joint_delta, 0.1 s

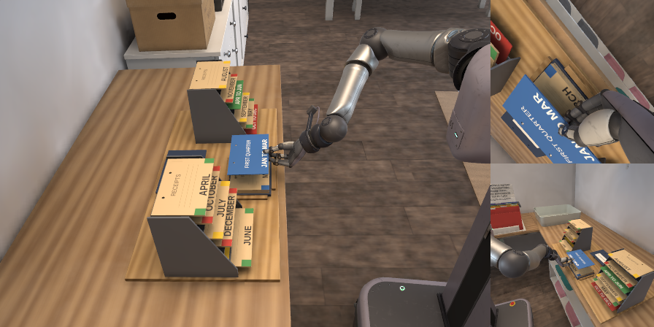R joints 74 52 72 116 8 63 93, 541 -137 850, 100 3 -2, -2 -7 -100, 0, tips 13 35 104, 19 45 105, 6 44 105, -8 32 49. Torso joints 762. Base. Camera 433 758 1561, 15 -76 -64, -99 -14 -6

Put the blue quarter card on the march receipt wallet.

R504496498494524496488500t502521490i498489495m499491495r500500500 B500500500
